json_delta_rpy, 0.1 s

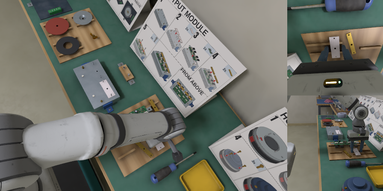R 567 -88 876, 1 0 -100, -100 0 -1, 44. Camera 389 -139 1581, 29 29 -91, 85 -51 11

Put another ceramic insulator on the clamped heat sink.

{"arm": {"position": {"x": 0.0, "y": 0.0, "z": -0.3}, "grip": 0.05}}
